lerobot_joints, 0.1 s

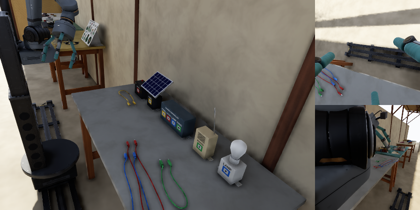R joints 87 -40 0 132 -66 64 -81, 104 -463 344, -40 -47 -79, -74 67 -2, 128. Torso joints 860. Base. Camera -17 -1544 690, 49 73 -48, 85 -52 7
{"j1.pos": 87.4, "j2.pos": -40.0, "j3.pos": -0.3, "j4.pos": 131.9, "j5.pos": -65.8, "j6.pos": 64.3, "j7.pos": -80.8, "grip.pos": 100, "t1.pos": 860.3, "forward.pos": 0.0, "left.pos": 0.0, "turn_left.pos": 0.0}

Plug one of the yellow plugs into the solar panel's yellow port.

{"j1.pos": 87.5, "j2.pos": -40.0, "j3.pos": -0.2, "j4.pos": 131.8, "j5.pos": -65.7, "j6.pos": 64.2, "j7.pos": -81.0, "grip.pos": 100, "t1.pos": 860.2, "forward.pos": -0.9, "left.pos": -19.5, "turn_left.pos": 3.3}
